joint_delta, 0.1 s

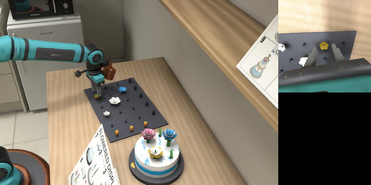R joints -28 -2 112 0 69 -3, 554 267 59, 0 0 -100, -52 86 0, 45. Camera 671 -948 982, 7 79 -61, 100 -8 1

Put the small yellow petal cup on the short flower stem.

R500501501499499493500
